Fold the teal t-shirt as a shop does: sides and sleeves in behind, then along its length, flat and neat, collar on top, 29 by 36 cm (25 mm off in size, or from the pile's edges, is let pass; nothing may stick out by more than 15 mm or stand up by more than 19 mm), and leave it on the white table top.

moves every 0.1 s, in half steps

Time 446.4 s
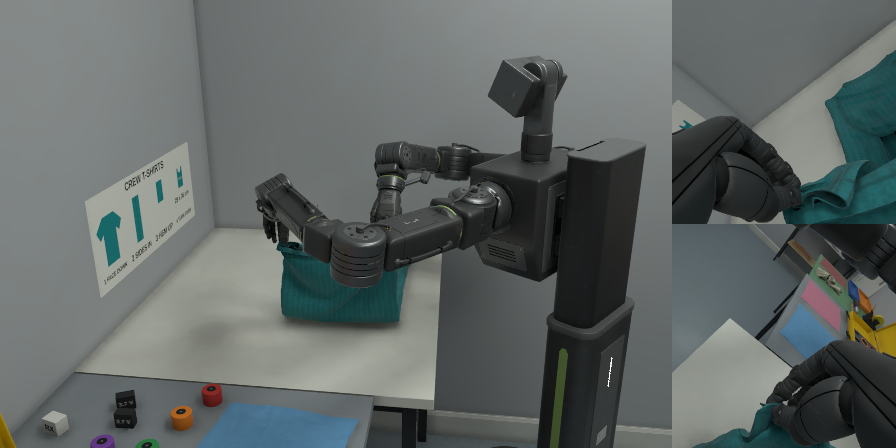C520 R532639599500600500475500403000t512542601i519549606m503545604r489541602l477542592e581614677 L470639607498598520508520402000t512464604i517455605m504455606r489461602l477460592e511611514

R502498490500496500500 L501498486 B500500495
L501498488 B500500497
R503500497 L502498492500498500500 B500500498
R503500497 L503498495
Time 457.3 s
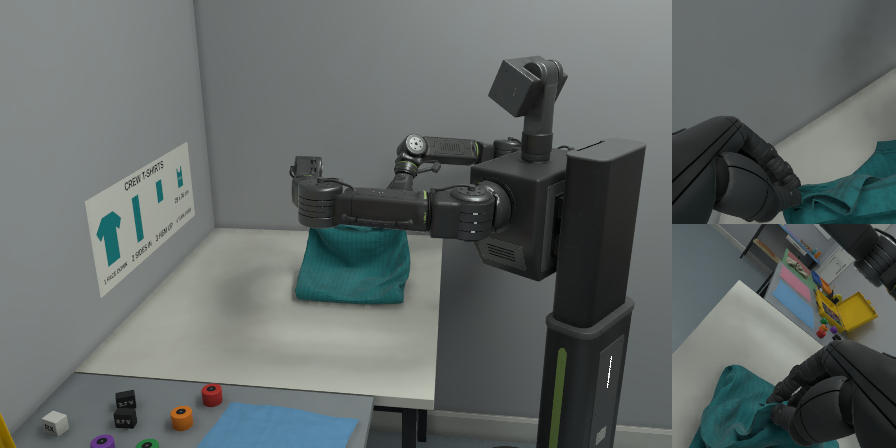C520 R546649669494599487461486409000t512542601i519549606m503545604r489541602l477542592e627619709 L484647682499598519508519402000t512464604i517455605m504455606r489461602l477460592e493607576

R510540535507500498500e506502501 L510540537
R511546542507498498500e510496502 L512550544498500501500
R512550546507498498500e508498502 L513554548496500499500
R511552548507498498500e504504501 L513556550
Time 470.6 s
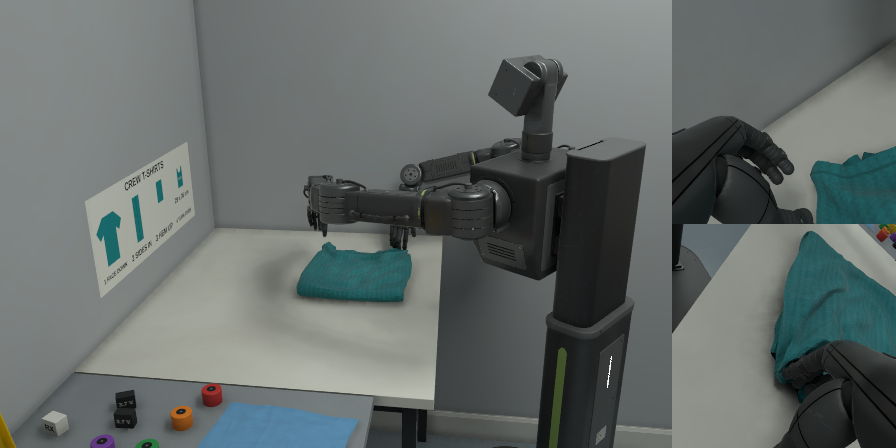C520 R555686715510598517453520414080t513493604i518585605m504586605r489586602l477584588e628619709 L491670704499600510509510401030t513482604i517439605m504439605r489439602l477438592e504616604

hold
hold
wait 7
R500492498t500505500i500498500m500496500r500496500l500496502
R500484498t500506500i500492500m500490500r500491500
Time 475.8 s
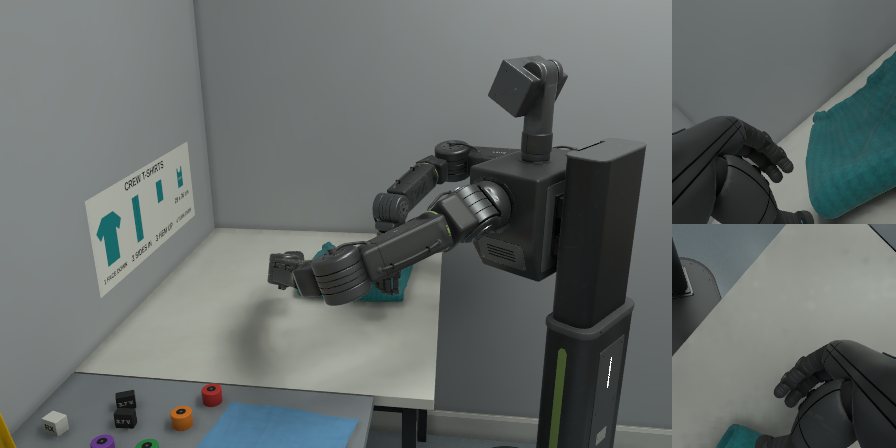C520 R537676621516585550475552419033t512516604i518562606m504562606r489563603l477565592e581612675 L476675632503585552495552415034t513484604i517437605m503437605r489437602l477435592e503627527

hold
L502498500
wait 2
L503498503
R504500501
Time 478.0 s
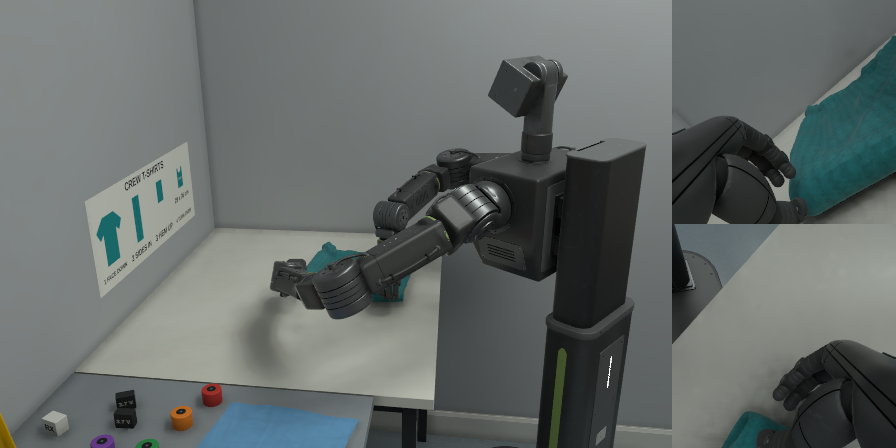C520 R538683626516585550474552419026t513520605i518559605m504559605r489560603l476561592e583619678 L477683637504585552495552415022t513476604i517442605m504441605r489440602l477438592e504636532

R506530518 L508530516t500504500i500499500
R505526515e512528509 L507526514
R505520514e509534504 L505520512
R504516509e509530504 L504516509
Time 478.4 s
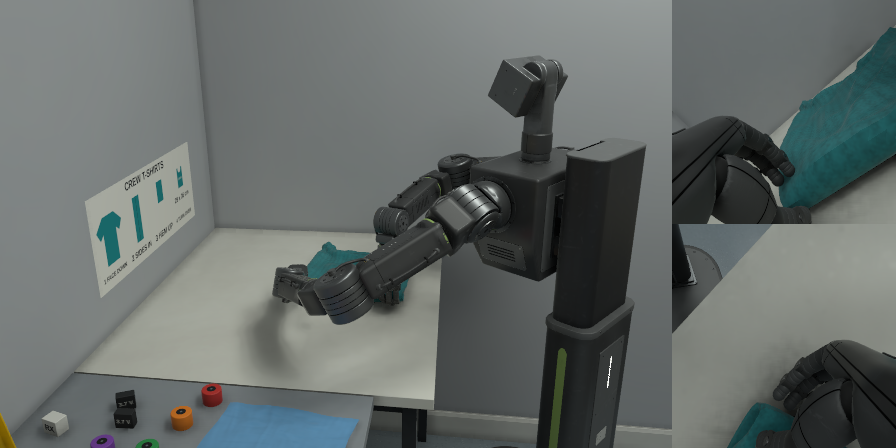C520 R538688629516585550475552418027t513520605i518559605m504559605r489560603l476561592e585623679 L477688640504585552495552415027t513480604i518441605m503441606r489440602l477438592e504640535

Re506522501
hold
hold
R502500500
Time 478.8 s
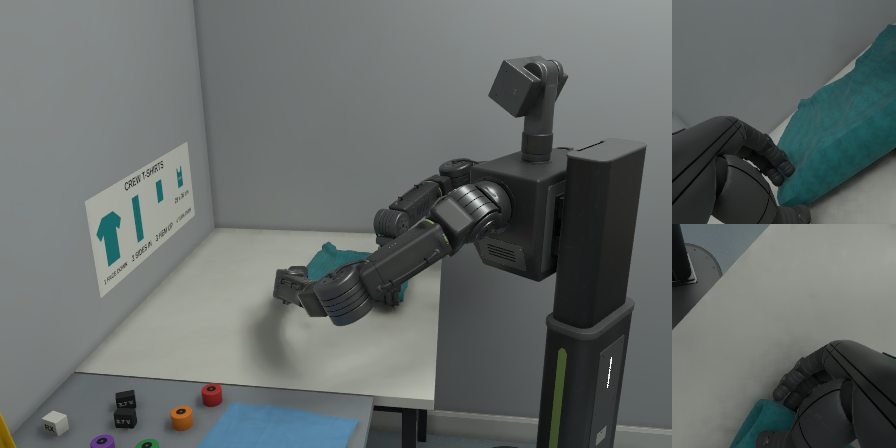C520 R538689629516585550475552419027t513520605i518559605m504559605r489560603l476561592e586626680 L477689640503585552495552415026t513479604i518441605m503441606r489440602l477438592e504641535

Lt500502501
hold
Lt500503501
hold
Lt500504500
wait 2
Lt499504501
Lt499505501
Rt500504500i500499500m500498500r500497500l501498500 Lt499502501i500502500m500502500r500501500l500502500
R501500502t500507500i500496500m500495500r500494500l501495500 L503502503t500497500i500505500m500506500r500505500l500505500
R503500503m500495500 Lt500496500l500505500
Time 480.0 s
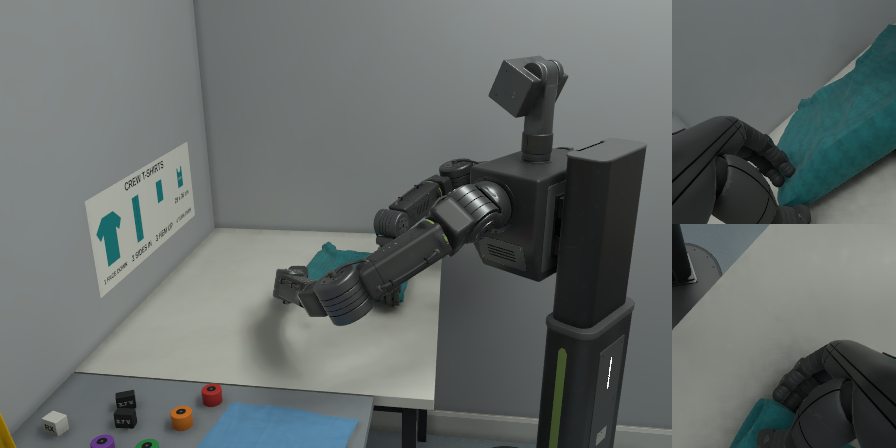C520 R538689630516585550475552419025t513521605i518559605m504558605r489559603l477560592e586626680 L477689640503585552495552415025t513479604i517442605m504442606r489441602l477439592e504641535

R503502505t500506500i500496500m500495500r500494500l500495500 L505504505t500496500i500505500m500506500r500505500l500505500
R505502505t500506500i500496500m500495500r500494500l500495500 L504502507t500496500i500505500m500506500r500505500l500505500
R505502505i500496500m500495500r500494500l500495500 L504502507t500497500i500505500m500506500r500505500l500505500
R504500507t500506499i500496500m500494499r500494499l500495500 L504502507t500496500i500505500m500506499r500505500l500505500
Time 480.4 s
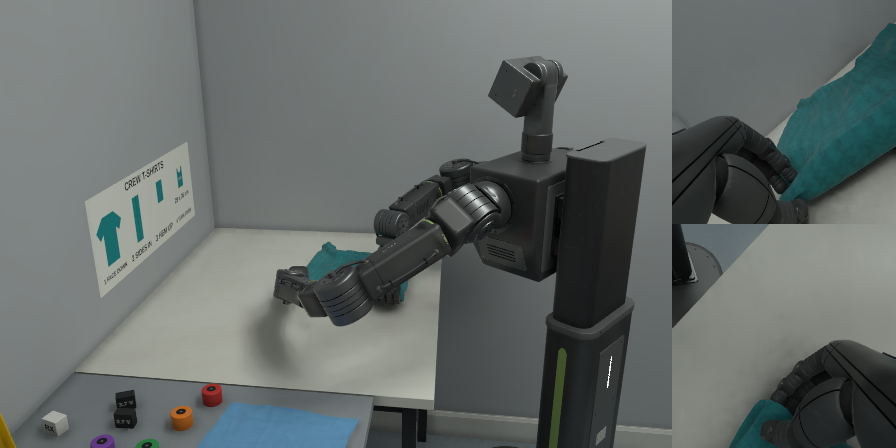C520 R538689630516585550475552419011t513528605i517553605m504552606r489550603l477553592e586626680 L478689641503585552495552415013t513474604i518448606m503449606r489448602l476447592e504642536

R503500505t500506499i500495500m500494499r500494499l500495500 Lt500496500i500506500m500507499r500505500l500505500
Rt500506499i500495500m500494499r500494500l500495500 Lt500495500i500507499m500506499r500505500l500505500
Rt500506500i500495500m500495500r500495500l500495500 Lt500495500i500508500m500506500r500505500l501505500
Rt500506500i500494500m500495500r500495500l500495500 Lt500494500i500508499m500507499r500505500l501505500
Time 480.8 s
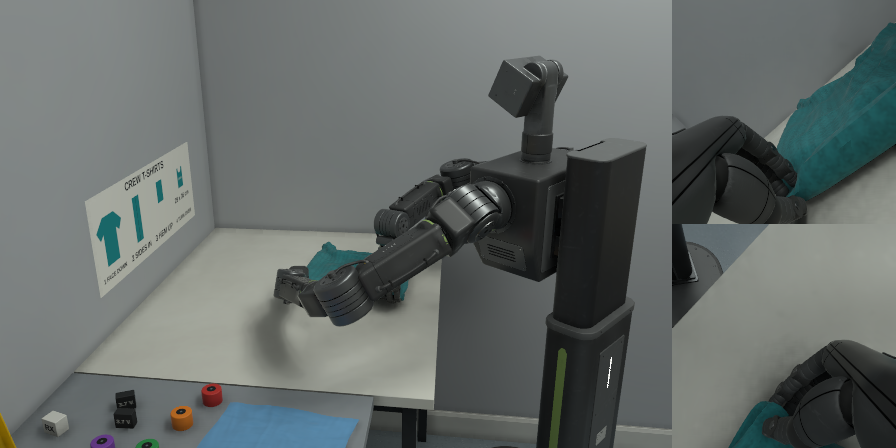C520 R539689631516585550475552419005t512530605i518549606m503547606r489544603l477547592e586626681 L478689642503585552495552415006t512472605i518452606m503454606r489454602l476453592e504642537

Rt500502499i500494500m500494500r500494500l500494500 Lt500499500i500508499m500507499r500505500l500505500
Ri500493499m500493499l500494500 Li500509497m500508498r500505500l500505500
Ri500492498m500492499 Lt501484495i499510497m501506497r500505500l500505500
Rt501518495i499492497m500496497r501498499 Lt503471488i498516493m501509494
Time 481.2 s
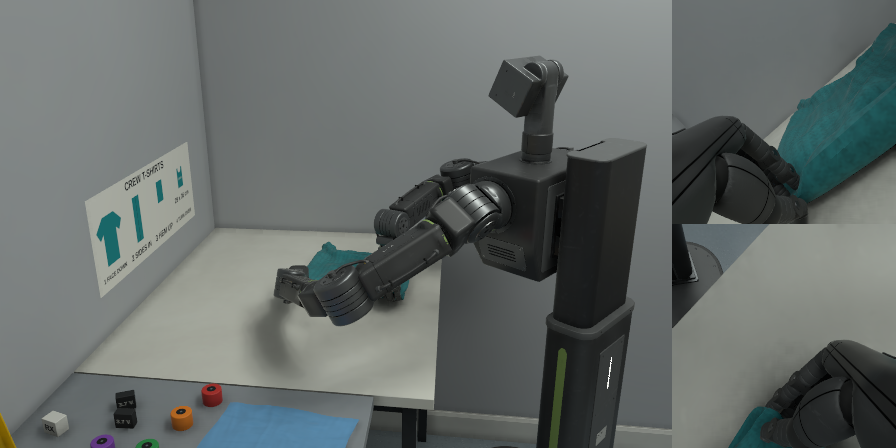C520 R539689631516585550475552419004t512527606i518543606m503542607r489539603l476541592e586626681 L478689642503585552495552415004t512473606i519456606m503457607r489460602l476459592e504642537

Rt503531488i499488494m501494495 Lt505461480i497521490m502511493
Rt505542480i498483491m501492494
Rt505540479m501490494
Lt506464480i499523489m504512493
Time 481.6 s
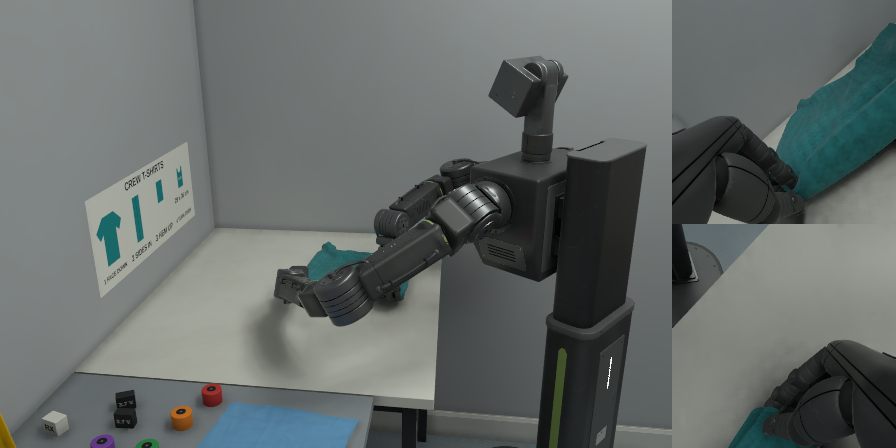C520 R539689631516585550475552419000t512532605i519544606m502544606r489539603l477540592e586626681 L478689642503585552495552415001t511470605i517455606m501456606r489462602l477461592e504642537

Ri497480490 Li498523489m504513493
hold
hold
hold
Lt505463480
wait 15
R502494500 L502494499
R502486499498500501500 L502486499
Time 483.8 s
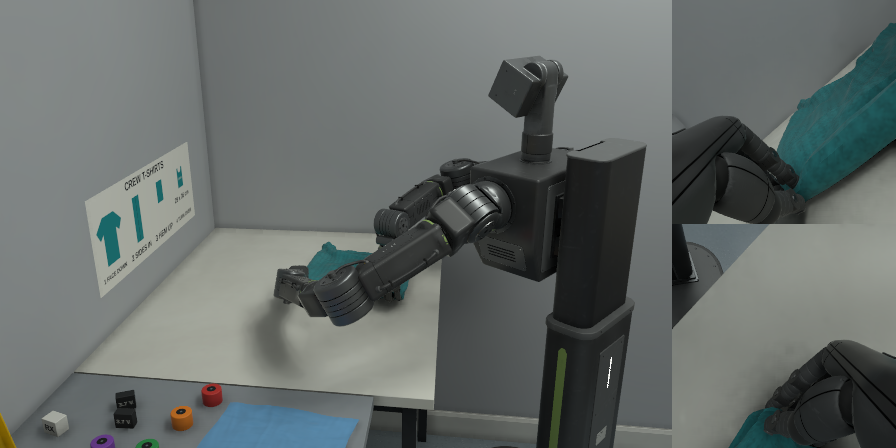C520 R539689631516585550475552419000t512533605i518545606m501544606r489539603l477540592e586626681 L478689642503585552495552415001t512470605i518455606m501457606r489462602l477461592e504642537

R501474496493500502500 L501474496498500501500
R501464494491500504500 L501464494496500501500
R502454490489500503500 L500452490494500501500
R501446486488500505500 L499444485491498502500
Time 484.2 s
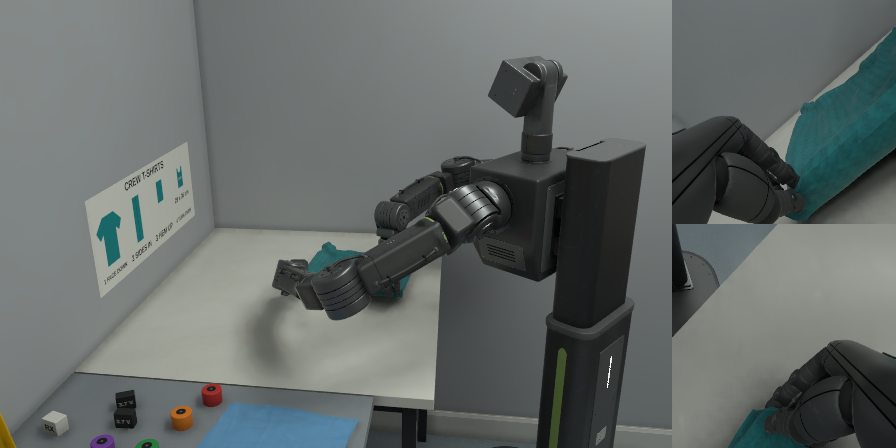C520 R538683630514588545474548416000t512533605i518545606m501544606r490539602l477540592e587625682 L478684641503587550495550414000t512469605i518455606m501457606r489462602l477461592e503638535

R500440482486500505500e500464508 L498438483491498502500
R498440481486500505500e502454511 L496438481491496502500
R501444480487500503500e499458506 L497442479492496500500
R501450480489500503500 L497450479492498500500
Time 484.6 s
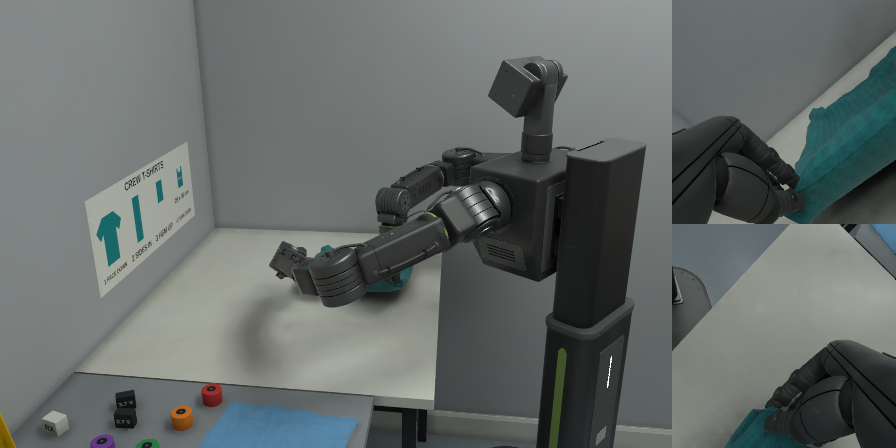C520 R538674626512591539473541413000t512533605i518545606m501544606r490539602l477540592e587619684 L477675638502589546496546411000t512469605i518455606m501457606r489462602l477461592e502630532

R500460484491500504500 L498460483494498501500
R501470488493502502500 L499470485
R502482492
L503490497498500500500
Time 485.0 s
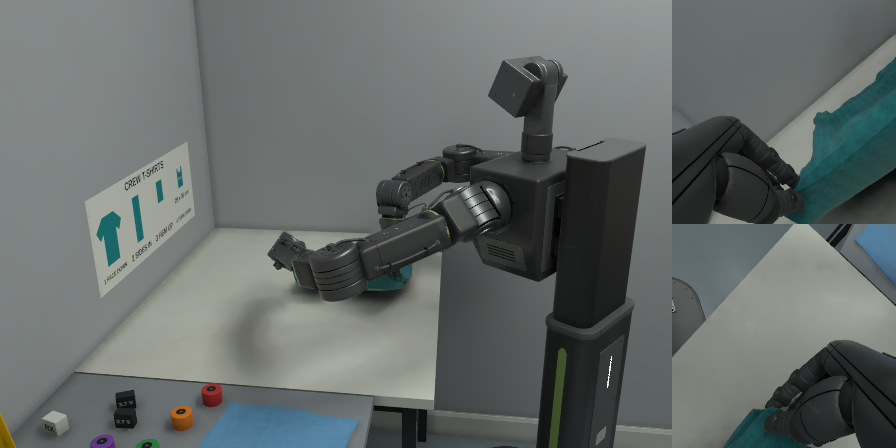C520 R538670625511593536472538412000t512533605i518545606m501544606r490539602l477540592e588616684 L476670636501590544497544410000t512469605i518455606m501457606r489462602l477461592e502625529

L502494499
hold
hold
hold
R501490494498500501500e497490497 L501488494
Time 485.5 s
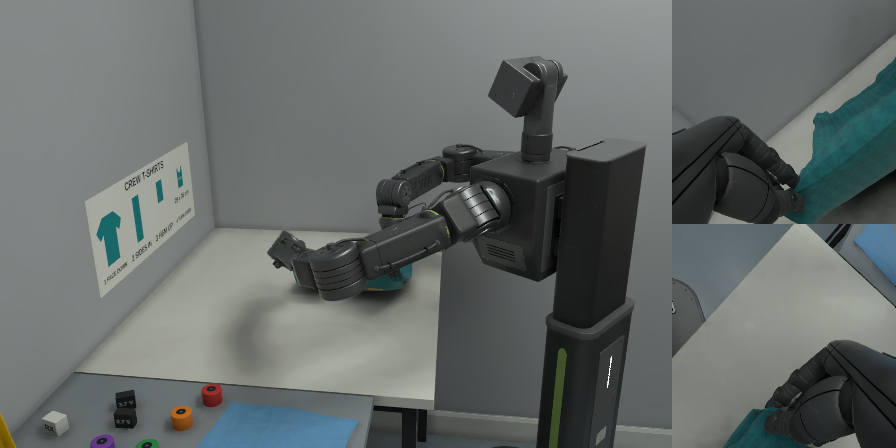C520 R538670624511593536472537412000t512533605i518545606m501544606r490539602l477540592e587616684 L476670635502590543497543410000t512469605i518455606m501457606r489462602l477461592e502625529

R500478490495500503500e498478500 L500478490
R500462484493500502500e496464499 L498462483
R499448477491500504500e494464499 L497448477498498501500
R499434471486500505500e497460495 L497434468
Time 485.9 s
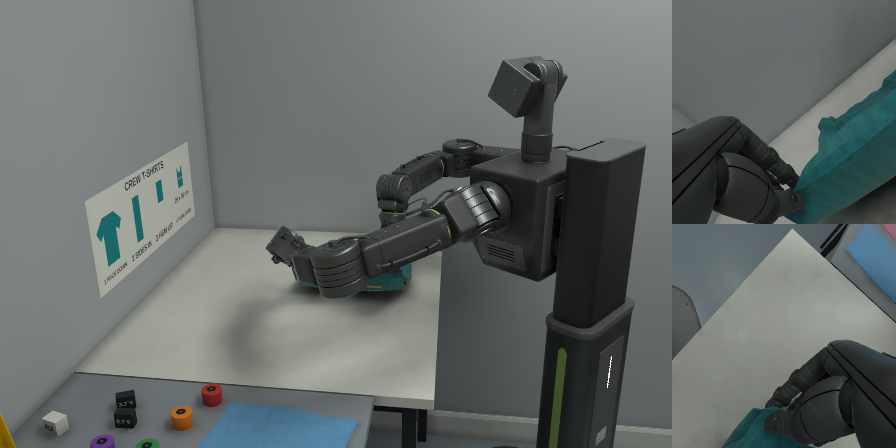C520 R537665622510594533471534410000t512533605i518545606m501544606r490539602l477540592e587612684 L476665633501590543497543410000t512469605i518455606m501457606r489462602l477461592e502623527

R496422466484502506500e499444496 L496422464496498501500
R496416464482502506500e498448493 L495416462
R495412462482502506500e500440492 L495412462496498499500
R497410462482502506500e500442490 L495410462496498499500
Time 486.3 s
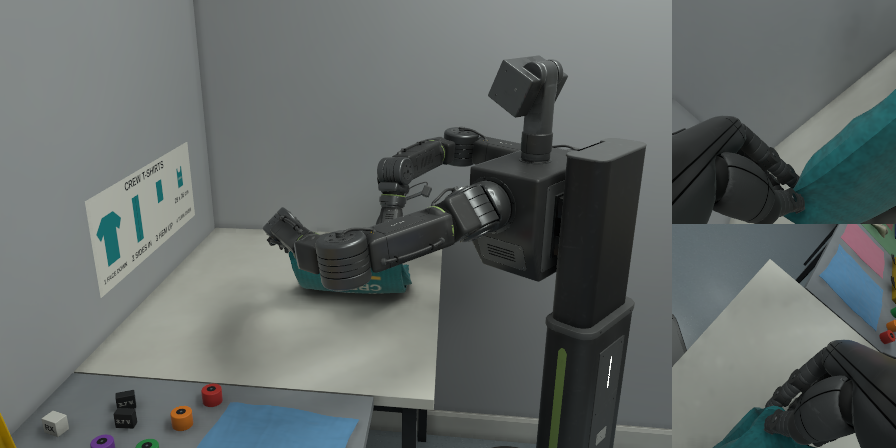C520 R536653616507597524470525408000t512534605i518545606m501544606r490539602l477540592e587603683 L475653627500591541498541409000t512469605i518455606m501457606r489462602l477461592e505616522

R496410464482500506500e502446490 L497410462496496499500
R496410464482500506500e505442489 L495408462
R498410467482500506500e505444487 L496408464498498501500
R496410466482502506500e508438485 L496408464
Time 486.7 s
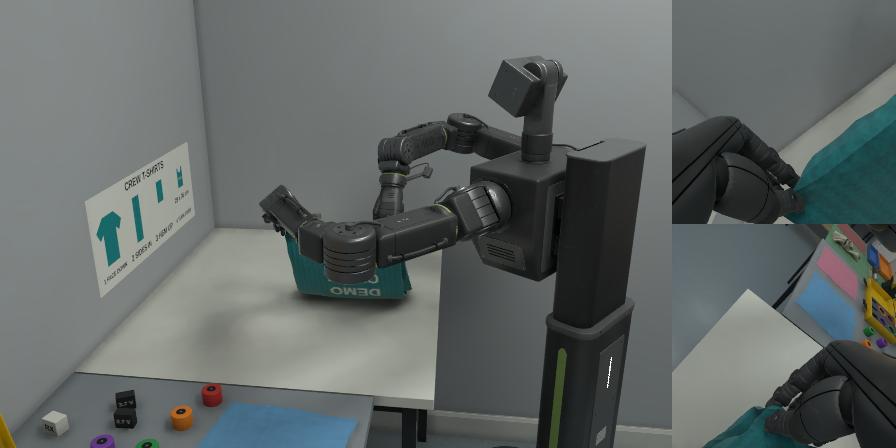C520 R535638610505599514469515406000t512534605i518545606m501544606r490539602l477540592e588594681 L474638621500592540500540408000t512469605i518455606m501457606r489462602l477461592e507611518

R498410467482502506500e511434482 L496410464500498500500
R496408464482502506500e511434480 L496408464
R496408464482502506500e511438478 L495408462504500499500
R496408466482502508500e511444478 L495408462
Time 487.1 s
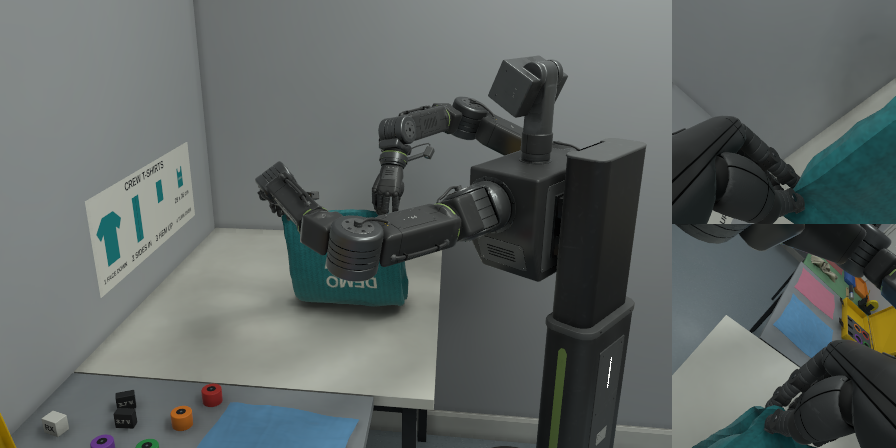C520 R534624604502600505468505405000t512534605i518545606m501544606r490539602l477540592e590583679 L473624615500592540501540408000t512469605i518455606m501457606r489462602l477461592e509608515

R497408468482502508500e513446479 L496408464506500501500
R500408475482502508500e517450481 L497408470
R501408480484500506500e514462485 L499408477506500499500
R501414486486500505500e511472488 L501414486506500499500
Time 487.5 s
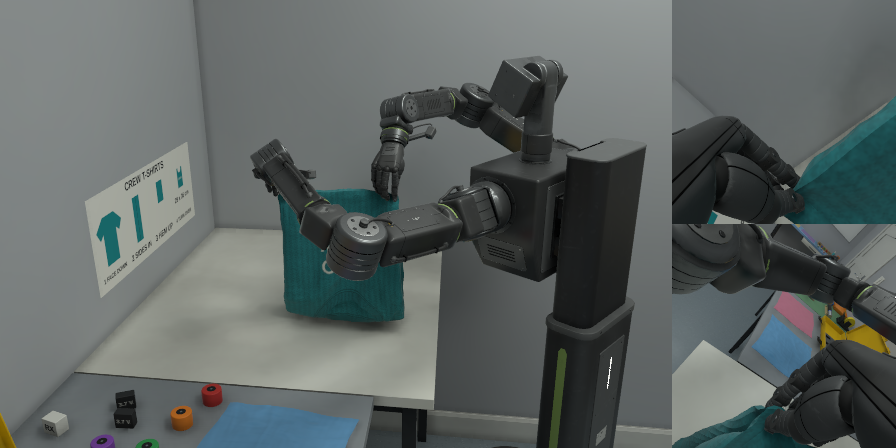C520 R533610599498600495467495406000t512534605i518545606m501544606r490539602l477540592e592575676 L472610610499590543501543410000t512469605i518455606m501457606r489462602l477461592e510607515

R502422492488500505500e509474490 L500422490506500499500
R503438497491500504500e511474490 L501436494
R504452499493500502500e511476490 L503452497504500501500
R504470499 L504470499
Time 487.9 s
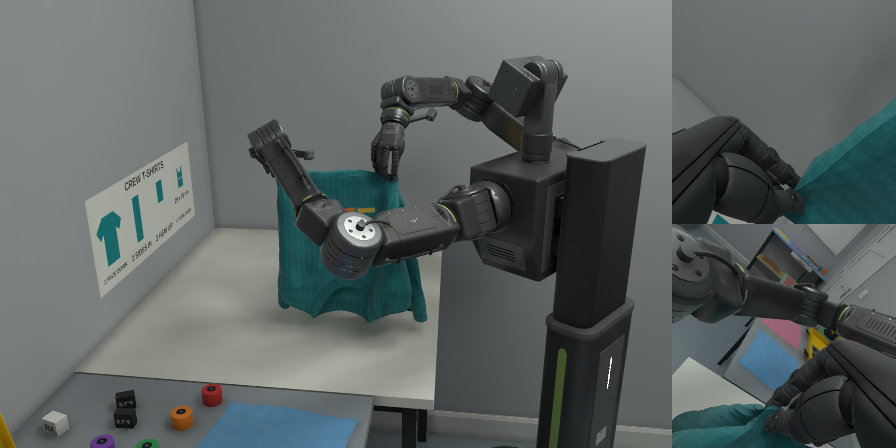C520 R533600598496599490467489406000t512534605i518545606m501544606r490539602l477540592e594570674 L471600609500589545501545411000t512469605i518455606m501457606r489462602l477461592e508608518

R504484499
hold
hold
hold
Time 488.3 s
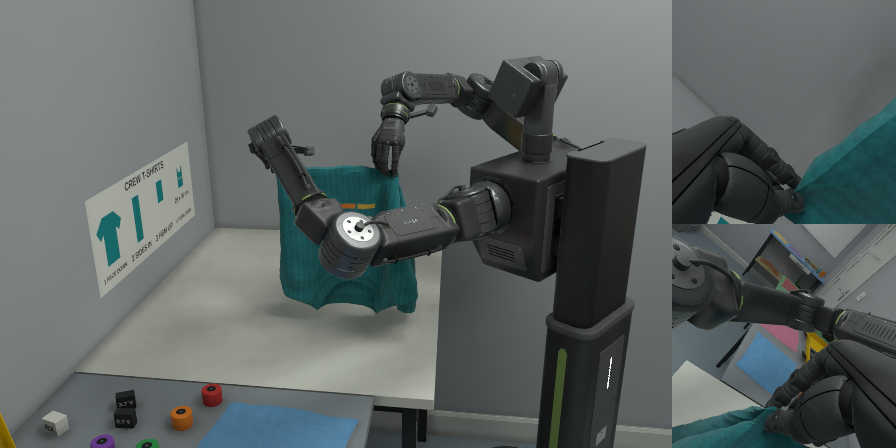C520 R533597598496599489467488406000t512534605i518545606m501544606r490539602l477540592e595569674 L471597609499589546501546411000t512469605i518455606m501457606r489462602l477461592e507608518

hold
hold
hold
hold
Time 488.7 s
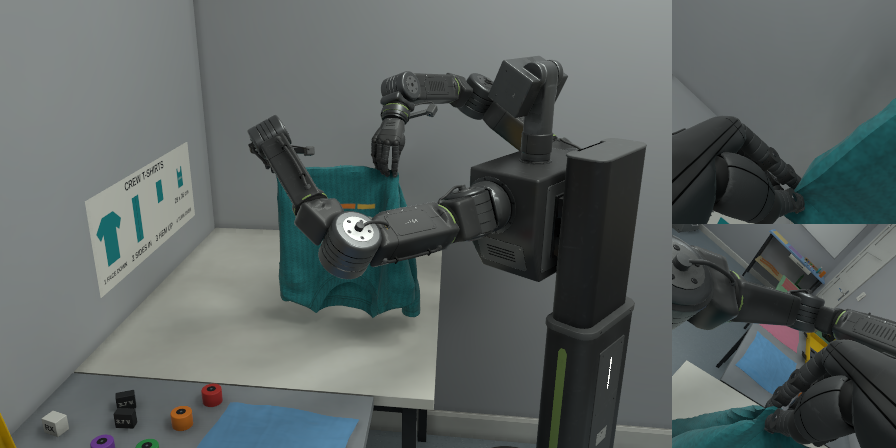C520 R533597598496599489467488406000t512534605i518545606m501544606r490539602l477540592e595569674 L471597609499589546501546411000t512469605i518455606m501457606r489462602l477461592e507608518

hold
hold
hold
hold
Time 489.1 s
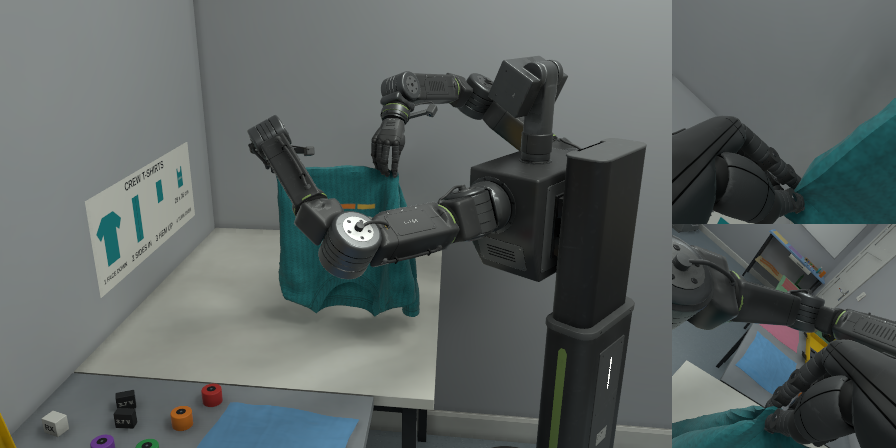C520 R533597598496599489467488406000t512534605i518545606m501544606r490539602l477540592e595569674 L471597609499589546501546411000t512469605i518455606m501457606r489462602l477461592e507608518

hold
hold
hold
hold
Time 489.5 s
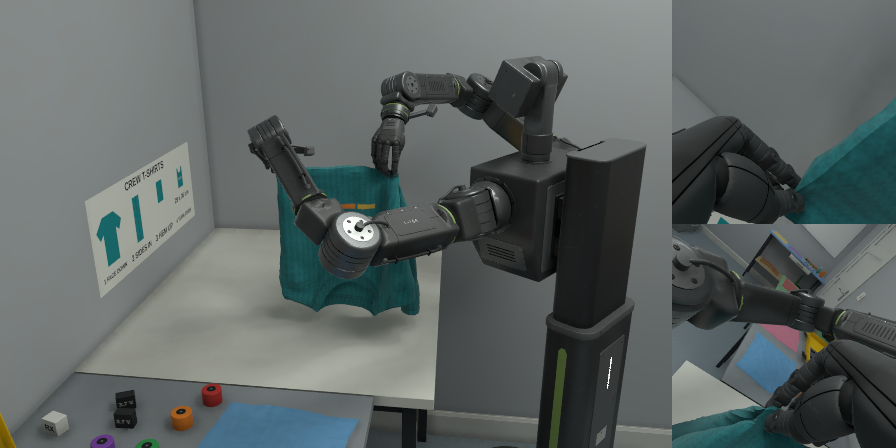C520 R533597598496599489467488406000t512534605i518545606m501544606r490539602l477540592e595569674 L471597609499589546501546411000t512469605i518455606m501457606r489462602l477461592e507608518

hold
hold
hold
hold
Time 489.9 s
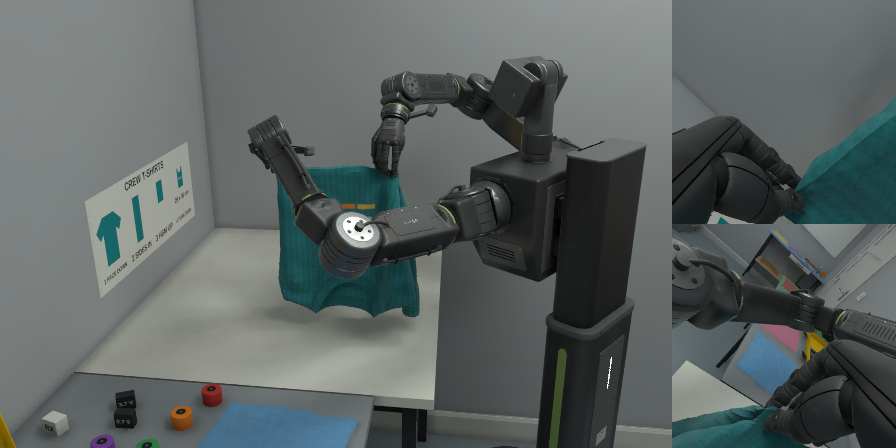C520 R533597598496599489467488406000t512534605i518545606m501544606r490539602l477540592e595569674 L471597609499589546501546411000t512469605i518455606m501457606r489462602l477461592e507608518

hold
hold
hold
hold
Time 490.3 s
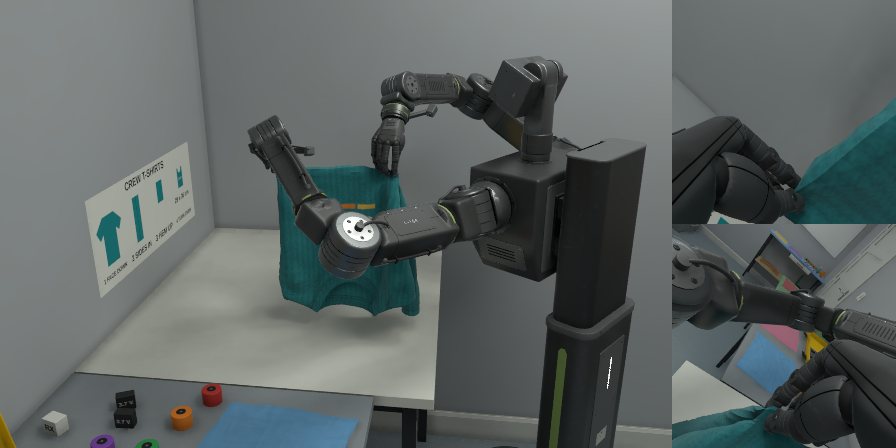C520 R533597598496599489467488406000t512534605i518545606m501544606r490539602l477540592e595569674 L471597609499589546501546411000t512469605i518455606m501457606r489462602l477461592e507608518

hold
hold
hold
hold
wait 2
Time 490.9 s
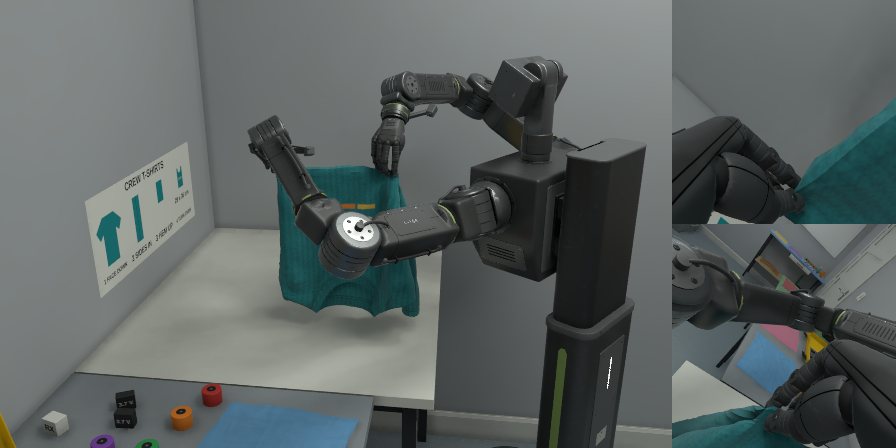C520 R533597598496599489467488406000t512534605i518545606m501544606r490539602l477540592e595569674 L471597609499589546501546411000t512469605i518455606m501457606r489462602l477461592e507608518

R506498510500502502500 L505496512
R509496523500506502500 L508494525
R514494543501510504500 L512494544
R516492561503512505500 L517492560502500500500
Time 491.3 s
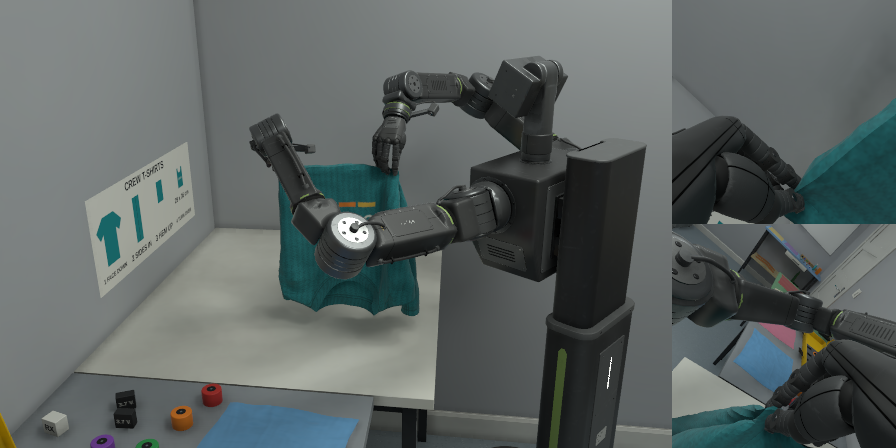C520 R534597602494599489464488407000t512534605i518545606m501544606r490539602l477540592e597569676 L472597613499589546501546411000t512469605i518455606m501457606r489462602l477461592e505609521

R523492577502516507500e553492546 L520492579e468512558
R524492590504518507500e564492552 L523490592
R528492597504520509500e571494554 L526490599502500500500
R527492601504522509500e574500553 L527490603
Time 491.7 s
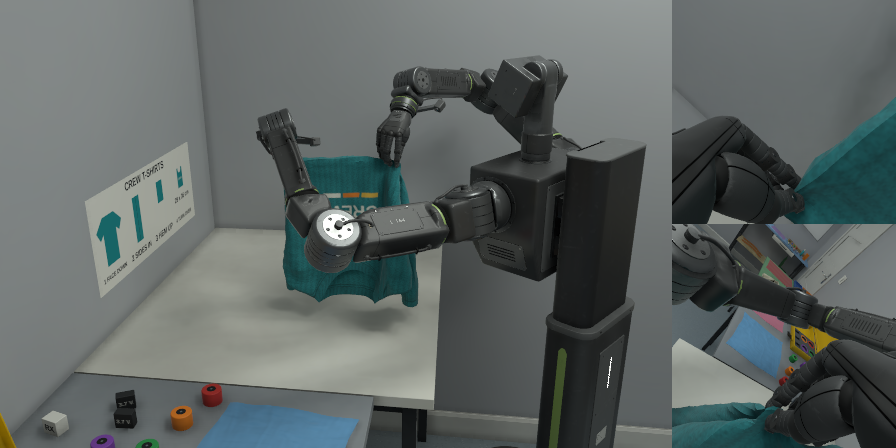C520 R536596617489599491456487411000t512534605i518545606m501544606r490539602l477540592e606568685 L475596628500589547500547411000t512469605i518455606m501457606r489462602l477461592e499611531

R527492603504522509500e575504549 L526492605
R527492603504522509500e574506544 L526492605
R527494603504522509500e572508542 L527494603502500500500
R529494602504522509500e571510540 L527494603
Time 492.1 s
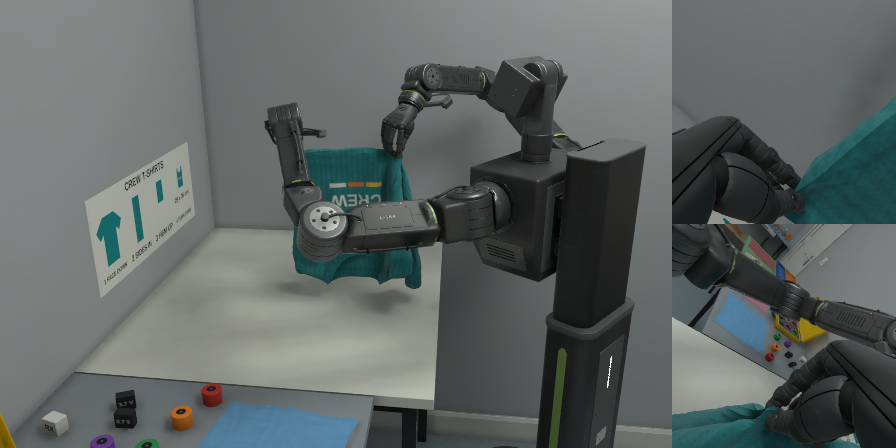C520 R539595633483598495446486417000t512534605i518545606m501544606r490539602l477540592e618569693 L478595645500588547500547412000t512469605i518455606m501457606r489462602l477461592e494611545

R529496602504520507500e570512535 L527496603
R529498604504520507500 L527494603504498501500
R527498603505518505500 L526498605
R527500603505518505500 L527498603
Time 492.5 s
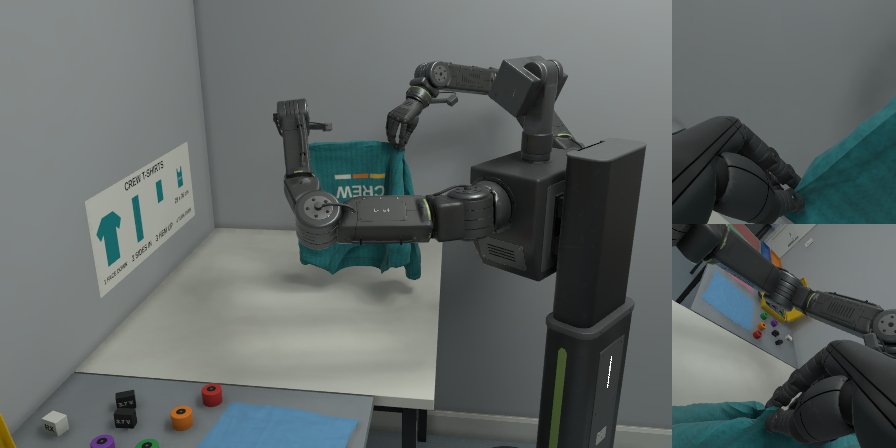C520 R542595648479598498439485422000t512535605i518545606m501544606r489539603l477540592e629571699 L481595660500588548501548412000t512469605i518455606m501457606r489462602l477461592e492611560

R527500603507516506500 L526498605502498500500
R527500603507516506500e555520519 L525498603
R527498603507516506500e552518517 L527498603502498500500
R527498603505516505500e548518514 L525500603
